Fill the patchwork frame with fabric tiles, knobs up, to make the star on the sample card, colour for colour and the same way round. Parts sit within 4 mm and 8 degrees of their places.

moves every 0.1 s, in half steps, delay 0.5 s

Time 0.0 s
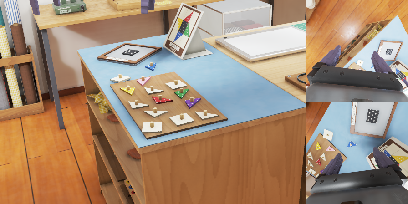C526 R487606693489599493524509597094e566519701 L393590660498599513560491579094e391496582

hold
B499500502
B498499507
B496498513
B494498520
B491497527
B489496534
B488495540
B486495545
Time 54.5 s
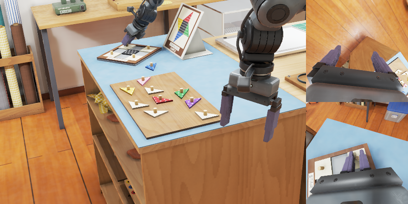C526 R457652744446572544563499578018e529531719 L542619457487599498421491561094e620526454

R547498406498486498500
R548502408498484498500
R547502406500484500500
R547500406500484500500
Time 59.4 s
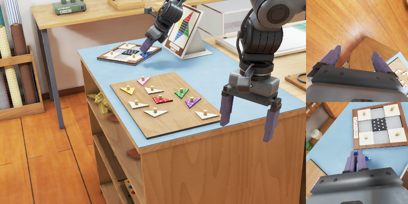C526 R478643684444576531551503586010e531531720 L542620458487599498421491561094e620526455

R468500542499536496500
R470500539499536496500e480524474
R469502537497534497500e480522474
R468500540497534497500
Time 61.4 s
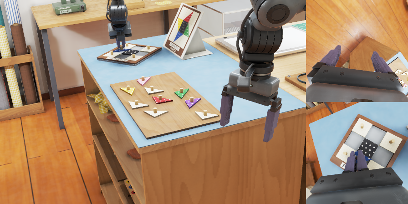C526 R454648715493583556599499513010e518547699 L542620458487599498421491561094e620526455

R500508502
R498506502
R500506502507500503500
R500506498515500505500
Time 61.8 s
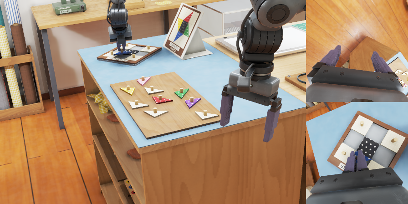C526 R454652715494583556599499514010e518549697 L542620458487599498421491561094e620526455

R502506498517500504500
R502504498513500503500
hold
hold
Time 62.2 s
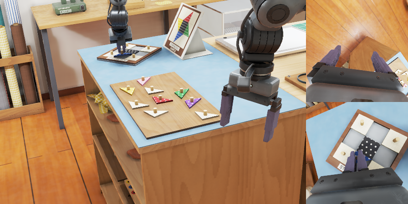C526 R454654715493582557599499514010e517550696 L542620458487599498421491561094e620526455

R500502500500500500500
hold
R500502500500500500510
R500504500500500500508
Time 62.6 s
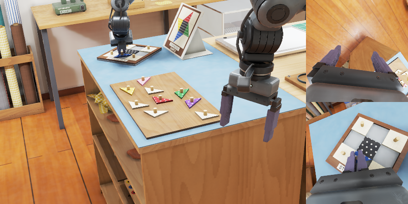C526 R454654714491576565599500514010e517551693 L542620458487599498421491561094e620526455

hold
hold
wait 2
R500498500
hold
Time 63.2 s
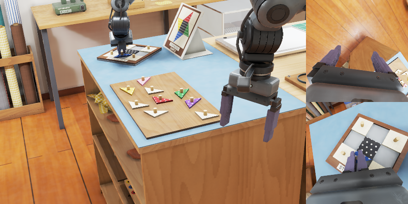C526 R454654714491575565599500514010e517552693 L542620458487599498421491561094e620526455

hold
R500486502
R502470498
R508460478500494498500
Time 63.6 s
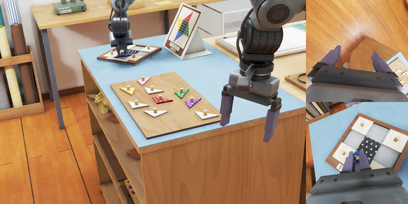C526 R454655714491575565599500514018e517552693 L542620458487599498421491561094e620526455

R516456452500486498518
R526466429498480500500
R533480413498474500500
R535492405500472498500
